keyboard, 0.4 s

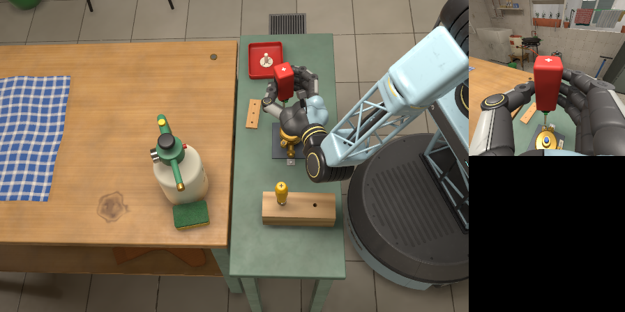R 35 1071 724, -31 23 92, 95 1 32, 36, tips 0 -30 174, 30 29 178, 0 29 178, -30 29 178. Camera 1315, -8 89 44, 100 9 0

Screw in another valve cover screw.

> a1 f6 s1 x15
